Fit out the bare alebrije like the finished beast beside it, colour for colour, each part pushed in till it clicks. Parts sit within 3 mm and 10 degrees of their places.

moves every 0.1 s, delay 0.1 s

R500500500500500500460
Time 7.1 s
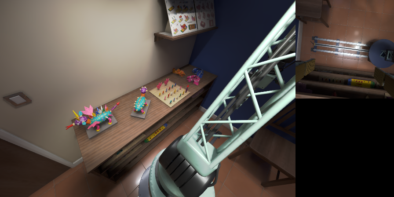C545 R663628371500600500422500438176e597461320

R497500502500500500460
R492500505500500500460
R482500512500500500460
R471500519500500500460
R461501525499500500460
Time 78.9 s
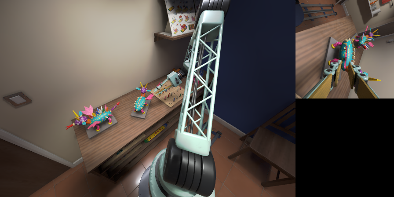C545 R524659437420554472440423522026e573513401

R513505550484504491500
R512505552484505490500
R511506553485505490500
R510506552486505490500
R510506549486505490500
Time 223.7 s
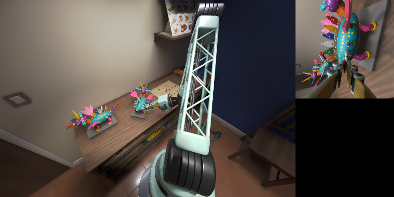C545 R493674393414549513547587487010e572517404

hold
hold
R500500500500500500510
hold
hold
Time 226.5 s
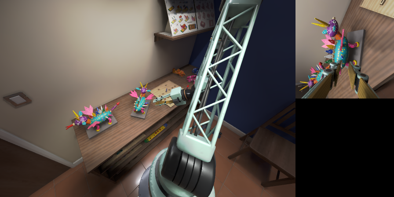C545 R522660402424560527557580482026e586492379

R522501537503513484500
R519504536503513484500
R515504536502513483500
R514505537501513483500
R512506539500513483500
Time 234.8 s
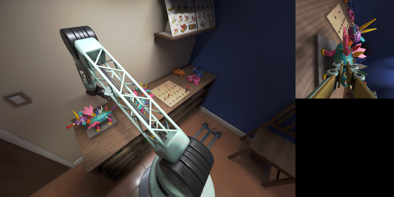C545 R459671419591541506540417462010e426535373

R503501499
R503501500
R503502500
R503502499
hold
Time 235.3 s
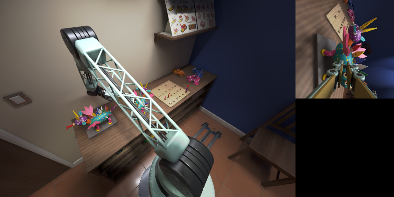C545 R460672419591541506540417462010e426535373

hold
R500500500
hold
hold
R502501499
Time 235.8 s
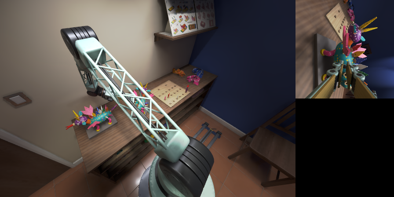C545 R460672419591541506540417462010e426535373

R504502499
R505503499
R505503499
hold
hold
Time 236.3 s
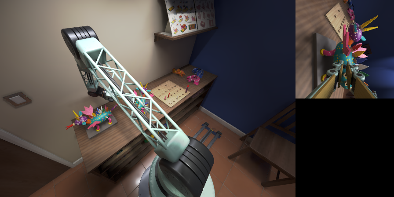C545 R462673419591541506540417462010e427535374

hold
R500500499
R498499500
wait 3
R498499500501500500510
hold
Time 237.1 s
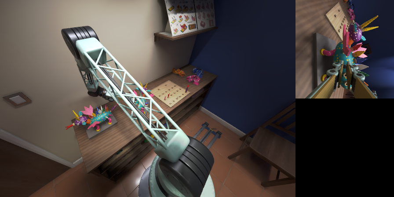C545 R462673419591541506540417462010e427535374

hold
hold
hold
hold
R495499497
R489497493
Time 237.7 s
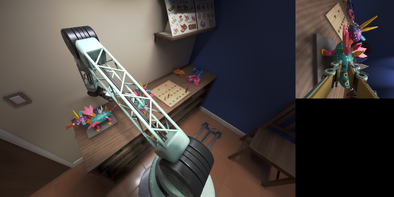C545 R461673419591541506540417461021e426535374

R482496489
R479495486
R485490485500502502500
R496483487500505505506
R509475491500507508500
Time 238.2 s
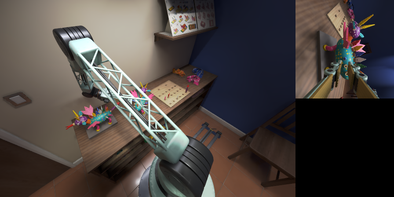C545 R454670413591542506541417461021e423533368

R518469495500508510500
R527464504501509511500
R532463514501509513500
R536466521501508513500
R539467524501508512500
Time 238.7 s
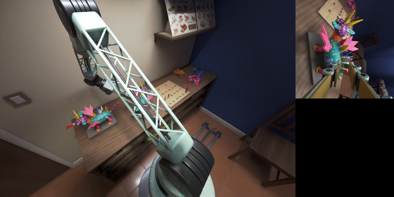C545 R463654413582558496550427454027e441509367

R541470524500507512500
R543473523500507512500
R546476521500506512500
R547480521500506511500
R549483519499506511500
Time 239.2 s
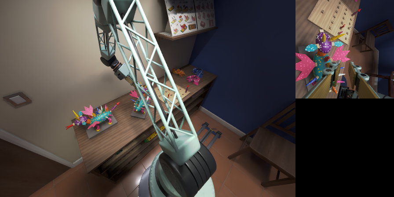C545 R485639425565575487559440447027e473488369

R550487519499505510500
R551494520500505509500
R550501520501506508500
R550508521501506508500
R549514522501506507500
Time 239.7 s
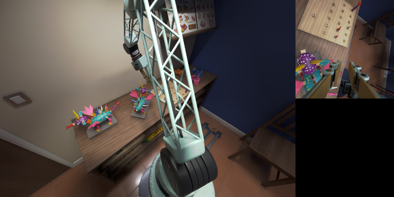C545 R512634435547586479563451440027e499480372

R548519522502506507500
R547521521504505506500
R547522518505505506500
R546525518506506506500
R546528517507506506500
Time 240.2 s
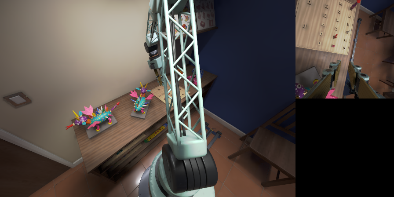C545 R537643446532592477562461432027e521484382

R546527515508506506500
R545528512508506506500
R545530511508506506500
R545531510509507507500
R545531509509507507500
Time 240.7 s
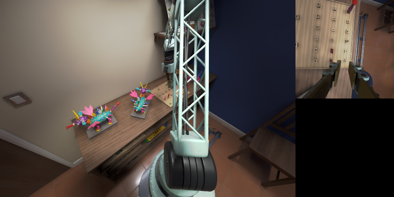C545 R562659454518597484557476421027e542489388

R544533507509508507500
R540534506509508507500
R533532504508507506500
R524529504507506505500
R512522503505504503500
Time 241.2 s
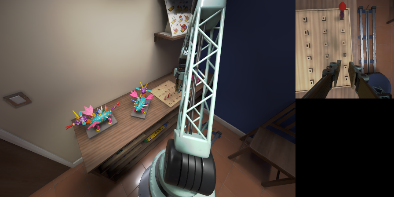C545 R584676458503600495546494412027e564498392

R505515501
R500507500502500499500
hold
hold
hold
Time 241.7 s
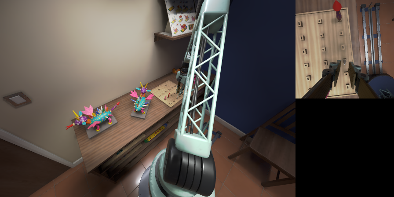C545 R588683458500600500543500410027e569501394

hold
hold
R500505500
R500510500
R500519500
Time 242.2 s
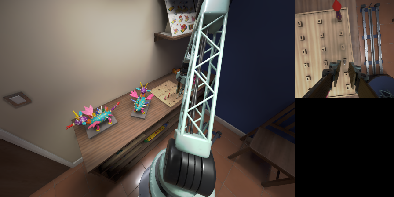C545 R588684458500600500543500410027e569501394

R500525500
R500527500
R500523500
R500516500
R500510500
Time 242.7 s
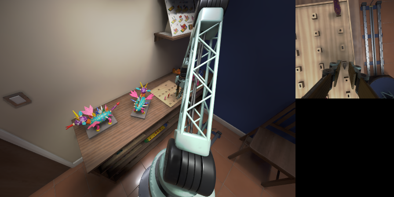C545 R588696458500600500543500410027e571510400

R500505500
hold
hold
R500500500500500500473
hold
hold
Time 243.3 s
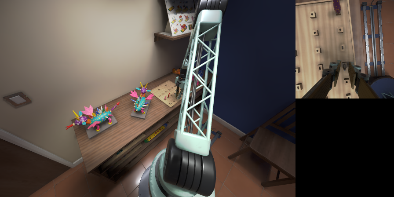C545 R588698458500600500543500410027e571512401

hold
hold
hold
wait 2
R500495500
R499490500
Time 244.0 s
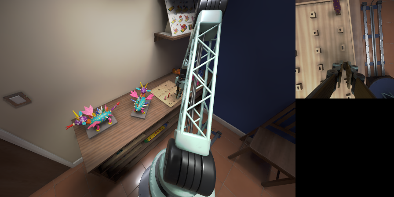C545 R588698458500600500543500410010e571512401

R498483499499500500500
R494478498498499500500
R485472495495497498500
R474468492492495497500
R465468490490494496500
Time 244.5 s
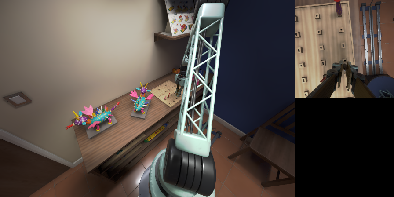C545 R584688457501600498545498411010e567505397

R460468488490494495500
R456469486490495495500
R455470485490495494500
R455472485491495494500
R455472484491495494500
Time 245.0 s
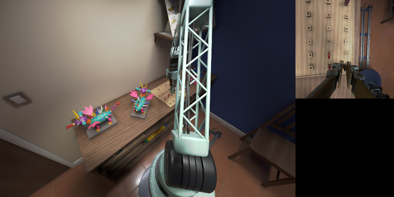C545 R564671451511598484553480417010e547495393

R455473483492495494500
R455474482493496493500
R455475481494496493500
R455476480494496492500
R455476480495496492500
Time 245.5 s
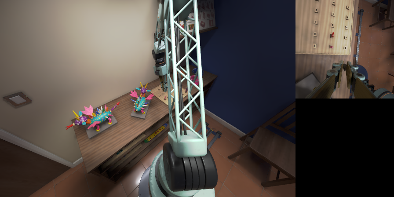C545 R540657441525594475556465425010e525488386

R453478479495496491500
R453480478496496491500
R453482479497496491500
R451485479497496491500
R450488481498496490500
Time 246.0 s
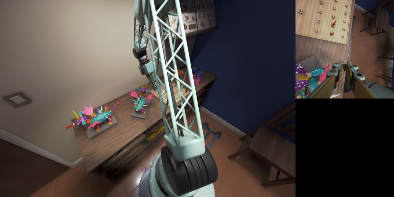C545 R516645431542587474555452432010e502484378

R449492483499496490500
R448495484499495490500
R448499484500495490500
R447505484501496490500
R450513484501495489500
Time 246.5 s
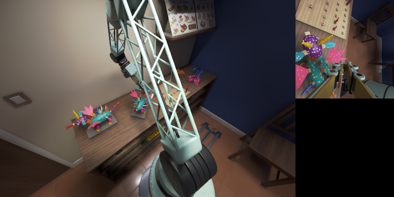C545 R489641421560577478552442437010e477487371

R452521485501495489500
R457530486502495489500
R463536486502495490500
R468541487503495489500
R474543489503495489500
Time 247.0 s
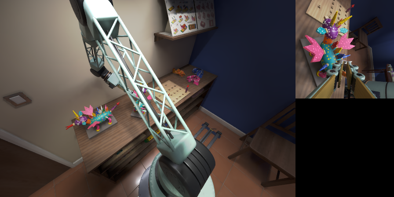C545 R467651414575565486545435439010e448506370

R483540494503495490500
R492533499503495491500
R500521501502497495500
R503512501501498498500
R504504501
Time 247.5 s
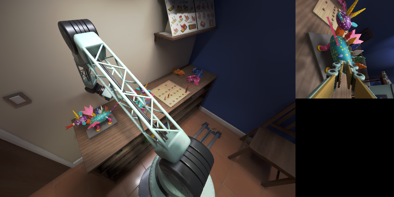C545 R457671411588548496536429439010e428530372

hold
hold
hold
R501500500
R503501500
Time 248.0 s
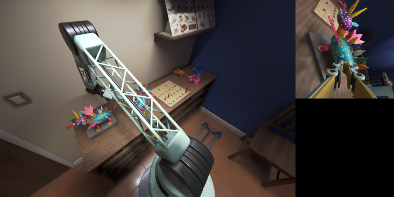C545 R458672411587548497537430439010e428530372

R503501500
R503501500
R503501500
R503502500
hold
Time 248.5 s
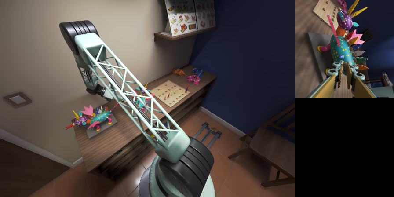C545 R460673411587548497536430439010e429530373

hold
R502501499
R504502500
R506504500
R505503500
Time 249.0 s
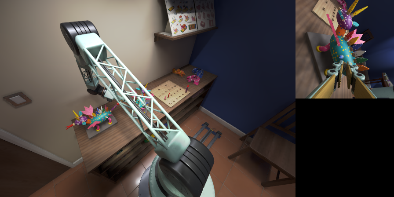C545 R461674411588548497536430439010e429530373

R503502500
hold
hold
R500500500
R498499500
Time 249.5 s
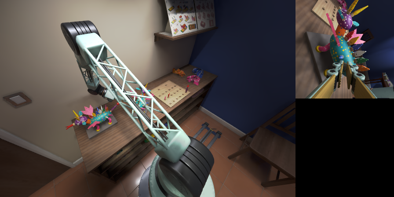C545 R462674411588548496536429439010e429530373

R497499500
hold
R498499500
hold
hold
R500500500
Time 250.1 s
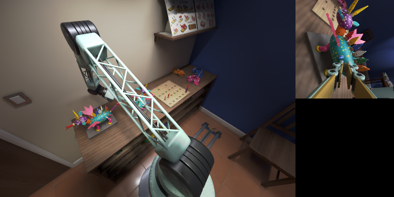C545 R461674411587548497537430439010e429530373

hold
hold
hold
R499500500500500500510
hold
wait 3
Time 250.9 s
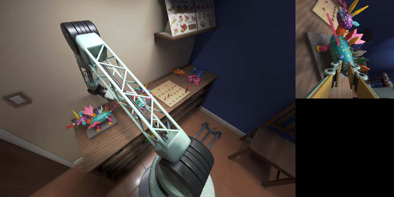C545 R461674411587548497537430439021e429530373

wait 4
R494496500
R486492500
R478488500
R475486501501500500500
R479485505503498502500
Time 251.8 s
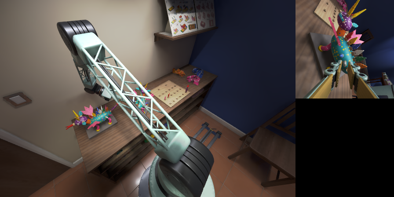C545 R455670411587549497537430439021e428530371

R486485510505495504505
R491482517508493507500
R493478524510491510500
R496473530511490511500
R498471536512490512500
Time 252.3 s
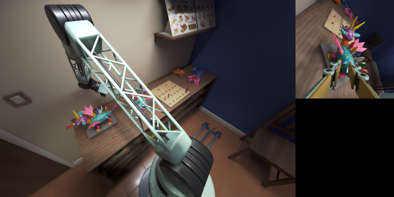C545 R448660420581558513551443436026e430518364

R501473540512491512500
R505474543512491512500
R510479545513491513500
R514484547513492514500
R518491548512493515500
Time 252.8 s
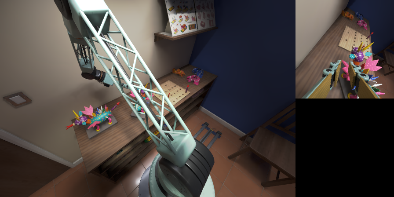C545 R451647442563568538570471435026e446498359

R520498548511494516500
R524503547510495516500
R526504545509495517500
R527507543508496518500
R528508540507497519500
